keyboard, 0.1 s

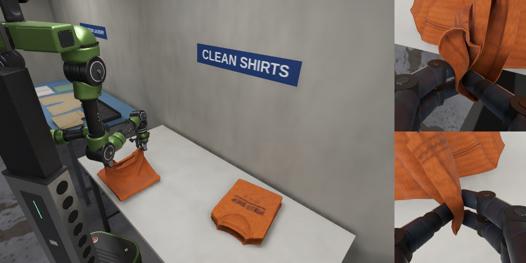R -368 843 1266, -27 92 29, -62 -40 67, 0, tips 0 -12 144, 12 6 146, -12 5 147. L -528 843 1099, -27 92 30, 62 40 -67, 0, tips 0 8 145, 12 -3 146, -12 -4 146. Base. Camera 1017, 0 50 87, 100 1 0

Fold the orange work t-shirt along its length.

R> x1 B 4 7 0.0
